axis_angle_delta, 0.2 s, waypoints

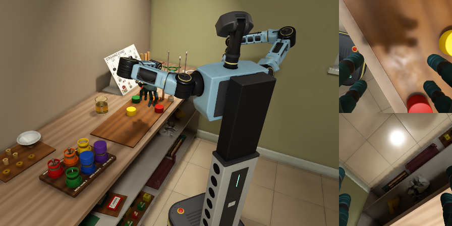R 394 -264 284, 0 0 -100, 0 100 0, 112, tips 19 -66 131, 19 66 131, -19 66 131, -19 -66 131. L 446 254 156, -5 20 -98, 97 23 -1, 71, tips 18 44 131, 19 -44 131, -19 -44 131, -19 44 131. Base. Camera -860 782 927, 76 -40 -51, -43 -90 6

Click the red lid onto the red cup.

right position: 0.0 0.0 0.0; rotation: 0.91 -0.41 0.05 0.1
left position: 4.5 -6.2 -0.6; rotation: 0.90 -0.16 0.41 1.2; gripper: 7.2; thumb: 0.0 0.1 0.0; index: 0.0 0.0 0.0; middle: 0.0 -0.1 0.0; ring: 0.0 0.0 0.0
base: 0.0 0.0 0.0
